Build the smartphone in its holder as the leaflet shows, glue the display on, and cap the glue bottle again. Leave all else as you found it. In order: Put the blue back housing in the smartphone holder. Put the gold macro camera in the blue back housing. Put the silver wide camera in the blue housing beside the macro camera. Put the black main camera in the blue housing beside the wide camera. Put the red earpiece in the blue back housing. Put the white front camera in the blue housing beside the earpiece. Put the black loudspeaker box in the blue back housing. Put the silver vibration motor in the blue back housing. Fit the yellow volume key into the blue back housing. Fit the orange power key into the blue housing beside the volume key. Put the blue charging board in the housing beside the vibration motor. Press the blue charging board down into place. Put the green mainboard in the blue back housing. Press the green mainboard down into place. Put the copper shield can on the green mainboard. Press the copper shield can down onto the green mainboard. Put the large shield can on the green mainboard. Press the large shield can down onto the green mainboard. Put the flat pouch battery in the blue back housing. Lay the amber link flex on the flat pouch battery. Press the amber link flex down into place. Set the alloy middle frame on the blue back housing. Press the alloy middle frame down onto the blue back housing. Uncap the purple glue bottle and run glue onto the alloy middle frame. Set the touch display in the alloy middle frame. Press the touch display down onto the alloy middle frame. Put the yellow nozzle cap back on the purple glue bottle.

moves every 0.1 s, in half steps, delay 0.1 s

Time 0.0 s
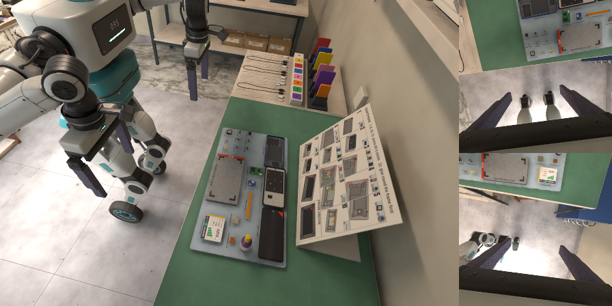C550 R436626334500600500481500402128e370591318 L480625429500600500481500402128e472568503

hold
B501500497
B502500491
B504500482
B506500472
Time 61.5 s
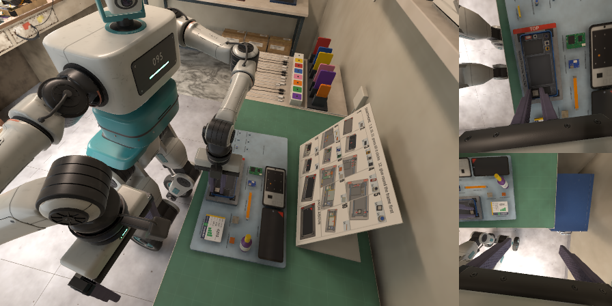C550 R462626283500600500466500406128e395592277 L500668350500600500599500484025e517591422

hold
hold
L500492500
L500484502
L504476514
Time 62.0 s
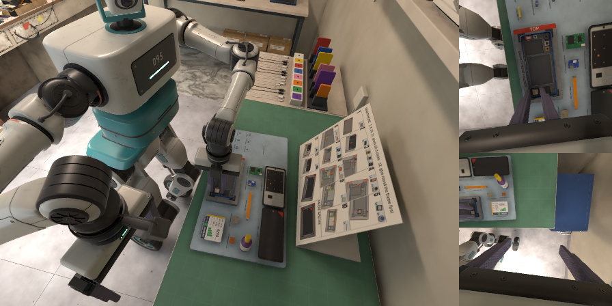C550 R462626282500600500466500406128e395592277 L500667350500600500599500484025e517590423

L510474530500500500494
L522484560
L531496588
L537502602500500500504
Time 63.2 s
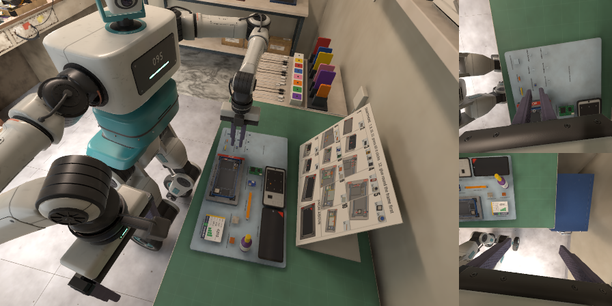C550 R462626283500600500466500406128e395592277 L517666400500600499599500484019e530588474

L504518508
L500510502
Le500494494
L500500500
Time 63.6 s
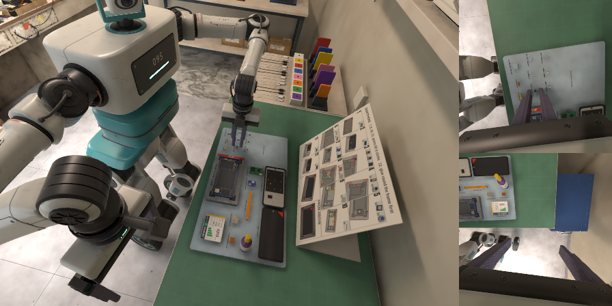C550 R462626283500600500466500406128e395591277 L518668402500600500599500484019e530588475

hold
hold
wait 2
L500510500
L500518500
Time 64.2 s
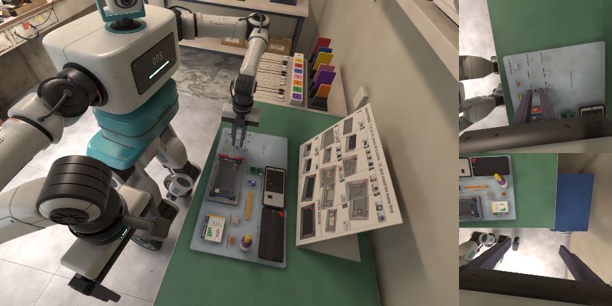C550 R462626283500600500466500406128e395591277 L518668402500600500599500484019e530588475

L500516500
L500512500
hold
hold
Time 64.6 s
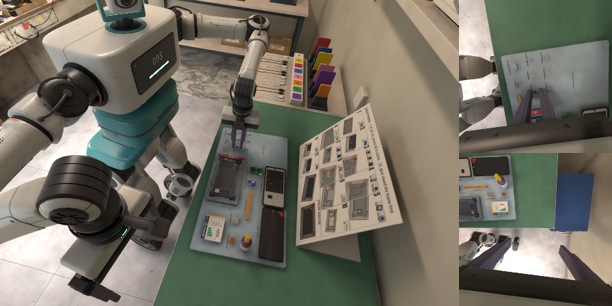C550 R462626283500600500466500406128e395591277 L518672402500600500599500484019e530590475

L500500500500500500489
hold
hold
hold
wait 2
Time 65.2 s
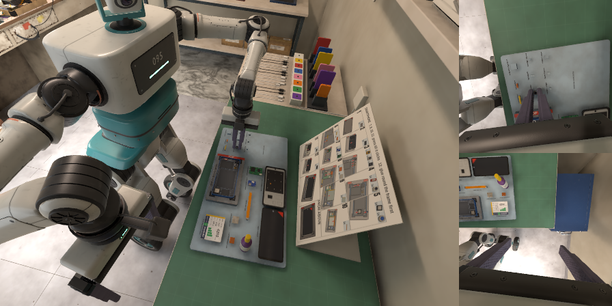C550 R462626283500600500466500406128e395591277 L518672402500600500599500484009e530590475

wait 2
L500492500
L500484498
L498476486
L496472468
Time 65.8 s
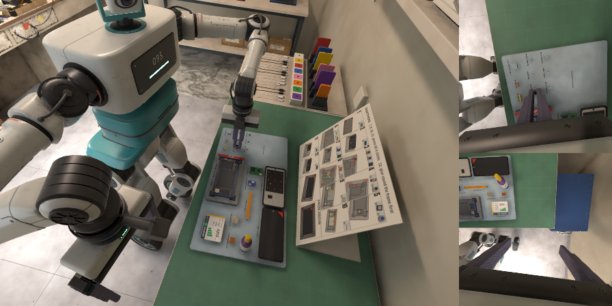C550 R462626283500600500466500406128e395591277 L518668400500600500599500484009e530589474

L494480436
L491490408
L487496394
L487496392
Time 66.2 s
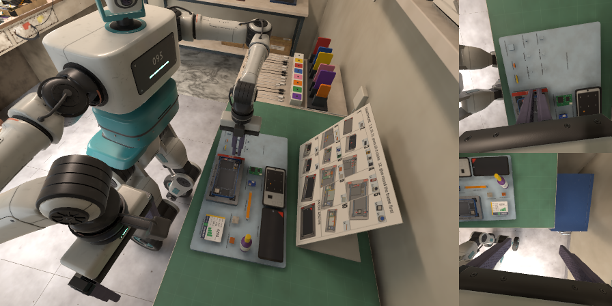C550 R462626282500600500466500406128e395591277 L516665382500600500599500484009e530588456

L489496394
L489494394
L489494396
L491498406
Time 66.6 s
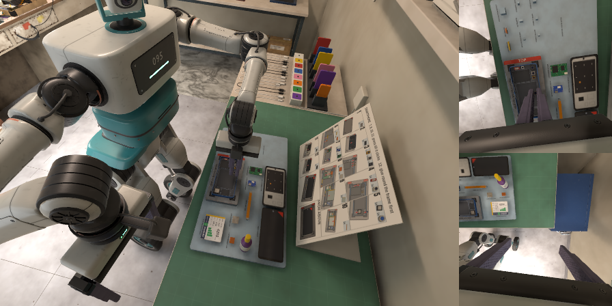C550 R462626282500600500466500406128e395591277 L514664359500600501599501484009e523589433

L493504428
L496510450
L500516474
L500516490
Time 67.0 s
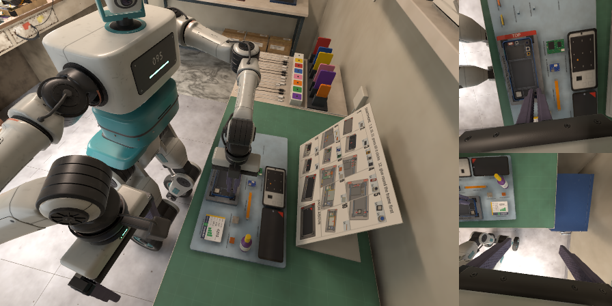C550 R462626282500600500466500406128e395591277 L513666348500600500599500484009e517591422

hold
hold
L502502500
hold
